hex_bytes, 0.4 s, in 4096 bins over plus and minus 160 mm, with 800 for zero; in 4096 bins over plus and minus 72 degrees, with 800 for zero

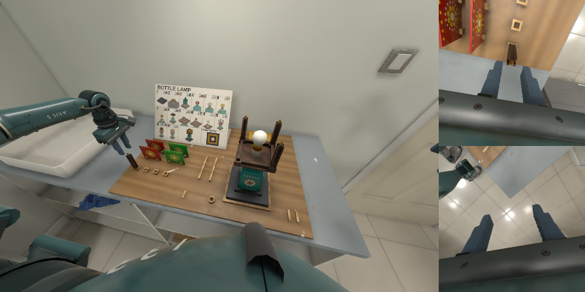R 425 203 184, -1 100 0, 64 0 77, 63. L -391 419 433, 0 100 0, -22 0 -98, 29. Base. Head 12 43. Camera 567, 0 68 73, 100 0 0

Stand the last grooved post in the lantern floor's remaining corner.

8008008008008008006E57F77F2A197FE7F37EABB6800800800800800
